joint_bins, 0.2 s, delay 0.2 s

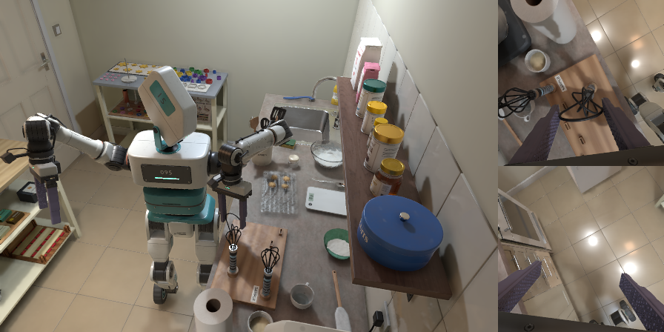R joints 154 40 -120 79 -58 97 -103, 487 -280 409, 34 0 -94, -66 -71 -25, 128. L joints -16 136 44 99 129 -94 8, 409 294 326, 15 6 -99, -47 -87 -12, 67. Torso joints 385. Base. Camera 1213 342 1193, -79 0 -61, -3 100 4

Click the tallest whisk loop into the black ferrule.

128 128 128 128 128 128 128 255 127 125 125 135 124 133 131 104 128 128 128 128
